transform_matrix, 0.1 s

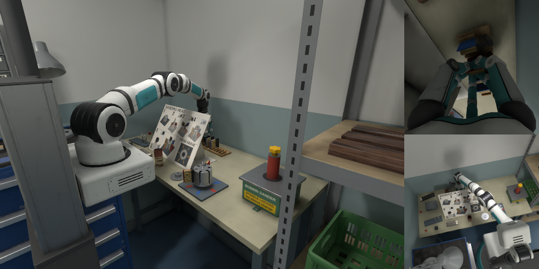R 733 314 78, 0 0 -100, 25 -97 0, 10, tips 0 -10 145, 12 -8 143, 7 14 144, -5 11 146, -14 -4 144. Base. Camera -109 -644 526, 62 71 -33, 75 -66 -2
matrix: 0.969 0.248 0.002 0.733 0.248 -0.969 0.001 0.314 0.002 0.000 -1.000 0.078; gripper: 0.010; thumb: 0.000 -0.010 0.145; index: 0.012 -0.008 0.143; middle: 0.007 0.014 0.144; ring: -0.005 0.011 0.146; little: -0.014 -0.004 0.144
base: 0.000 0.000 0.000

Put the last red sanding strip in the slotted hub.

matrix: 0.964 0.265 0.001 0.735 0.265 -0.964 -0.001 0.309 0.000 0.001 -1.000 0.119; gripper: 0.000; thumb: 0.000 0.003 0.137; index: 0.005 0.000 0.138; middle: 0.004 0.000 0.137; ring: 0.003 -0.008 0.133; little: 0.002 0.000 0.135
